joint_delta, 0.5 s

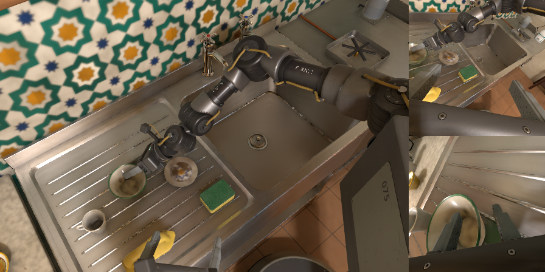R joints 72 41 -109 85 -3 -26 -52, 702 -248 936, 76 27 -59, -3 -90 -44, 50. L joints 70 36 -50 117 -61 16 -91, 461 32 1229, -7 -88 -46, -99 0 16, 110. Torso joints 849. Camera 403 200 1851, 8 -55 -83, -99 -14 0

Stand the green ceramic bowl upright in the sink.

R498499500498501500499460
